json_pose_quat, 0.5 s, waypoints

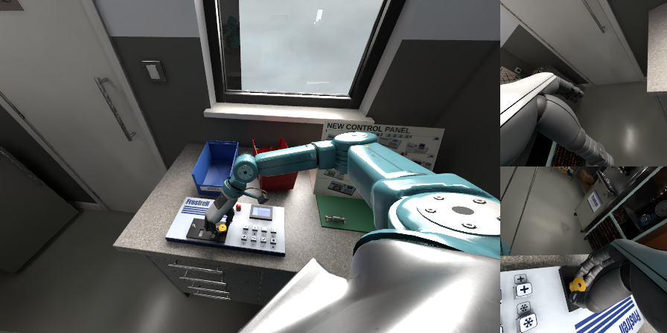R 384 -149 56, 0 -1 -100, 6 100 -1, 17, tips 14 31 124, 24 63 125, 6 62 125. L 419 320 352, 0 0 -100, -100 0 0, 96, tips 15 12 123, 21 -106 124, 4 -106 125. Base. Head -37 41. Camera 104 -51 565, 60 -45 -66, -60 -80 0
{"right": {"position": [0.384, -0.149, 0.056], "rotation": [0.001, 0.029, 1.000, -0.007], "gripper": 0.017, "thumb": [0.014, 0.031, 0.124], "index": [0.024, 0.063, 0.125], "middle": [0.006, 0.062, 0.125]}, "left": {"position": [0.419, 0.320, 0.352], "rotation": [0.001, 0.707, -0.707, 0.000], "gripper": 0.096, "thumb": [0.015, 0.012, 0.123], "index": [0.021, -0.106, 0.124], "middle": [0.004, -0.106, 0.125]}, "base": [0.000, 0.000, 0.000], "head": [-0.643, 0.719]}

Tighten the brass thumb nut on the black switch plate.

{"right": {"position": [0.383, -0.148, 0.055], "rotation": [0.000, 0.480, 0.877, -0.004], "gripper": 0.002, "thumb": [0.017, 0.043, 0.121], "index": [0.023, 0.056, 0.123], "middle": [0.006, 0.059, 0.123]}, "left": {"rotation": [0.000, 0.707, -0.707, 0.000]}}
